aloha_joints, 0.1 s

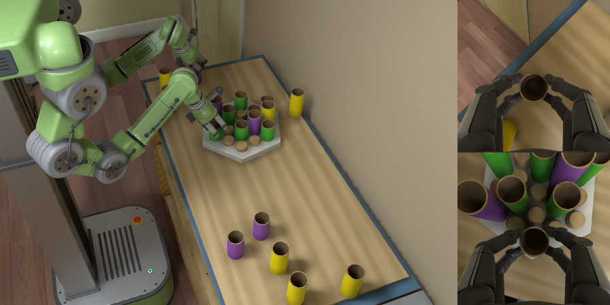R joints -26 -33 62 87 139 113 -121, 458 -33 81, 39 11 -91, 32 -95 2, 29, tips 18 -21 145, 18 23 145, -18 22 145, -18 -21 146. L joints 4 -26 51 93 123 118 -95, 483 299 83, 35 32 -88, 68 -73 0, 34, tips 18 25 147, 18 -25 147, -18 -24 147, -18 23 148. Torso joints 673. Base. Camera 146 -1099 1165, 22 64 -74, 95 -32 0
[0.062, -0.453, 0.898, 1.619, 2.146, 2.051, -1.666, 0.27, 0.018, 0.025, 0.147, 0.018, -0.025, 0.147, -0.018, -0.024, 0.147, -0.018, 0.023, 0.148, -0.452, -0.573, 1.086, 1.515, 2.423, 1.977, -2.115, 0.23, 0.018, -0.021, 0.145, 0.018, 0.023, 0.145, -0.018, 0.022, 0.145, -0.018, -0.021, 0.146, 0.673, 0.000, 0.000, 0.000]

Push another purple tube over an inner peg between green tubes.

[0.062, -0.454, 0.921, 1.617, 2.130, 2.078, -1.687, 0.13, 0.018, 0.016, 0.144, 0.018, -0.015, 0.144, -0.018, -0.013, 0.143, -0.018, 0.014, 0.144, -0.453, -0.573, 1.093, 1.508, 2.414, 1.994, -2.122, 0.11, 0.018, -0.014, 0.143, 0.018, 0.010, 0.142, -0.018, 0.011, 0.142, -0.018, -0.009, 0.142, 0.672, 0.000, 0.000, 0.000]
